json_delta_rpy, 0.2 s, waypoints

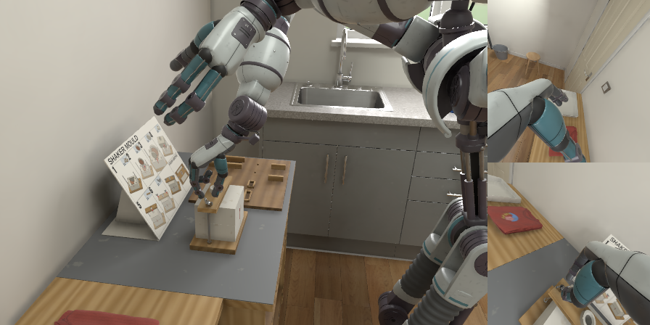R 661 101 193, 1 0 -100, 93 38 1, 7, tips 21 38 153, 23 78 155, 9 54 93. L 600 500 606, 78 -4 -62, 19 -94 30, 119, tips 21 14 152, 30 -130 154, 6 -130 154. Base. Camera 345 1180 787, 18 -90 -41, -98 -20 1

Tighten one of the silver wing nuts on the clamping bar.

{"right": {"position": {"x": -0.1, "y": -0.8, "z": -0.8}, "rotation": {"roll": -0.1, "pitch": 0.0, "yaw": -0.8}, "thumb": {"thumb_x": 0.0, "thumb_y": -0.2, "thumb_z": 0.0}, "index": {"index_x": -0.4, "index_y": 0.2, "index_z": 0.1}, "middle": {"middle_x": 0.0, "middle_y": 0.1, "middle_z": 0.2}}, "left": {"position": {"x": 0.6, "y": -1.3, "z": 0.5}, "rotation": {"roll": 0.0, "pitch": 0.0, "yaw": -0.1}}, "base": {"forward": -0.4, "left": -0.3, "turn_left": 0.0}}
